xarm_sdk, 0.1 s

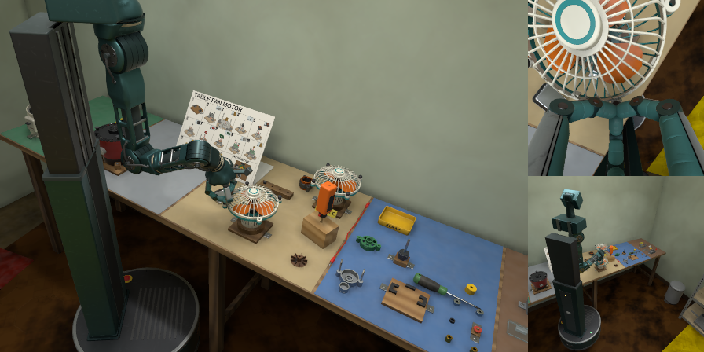R 366 -86 936, 15 2 -99, -65 -75 -11, 0, tips 0 -8 137, 7 4 138, -7 4 138. Base. Camera 325 -1122 1747, 13 82 -56, 99 -11 7
arm.set_servo_cartesian([366.3, -86.1, 935.6, -173.4, -5.8, -41.4])
arm.set_gripper_position(0)
arm.move_thumb(0.0, -8.1, 137.3)
arm.move_index(7.1, 4.1, 137.7)
arm.move_middle(-7.3, 4.2, 137.6)
base.move(0.0, 0.0, 0.0)

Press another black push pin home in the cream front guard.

arm.set_servo_cartesian([366.3, -86.1, 927.6, -173.5, -5.8, -41.4])
arm.move_thumb(0.0, -4.1, 134.9)
arm.move_index(2.0, 1.1, 134.3)
arm.move_middle(-2.4, 1.3, 134.3)
base.move(0.1, 0.0, 0.0)
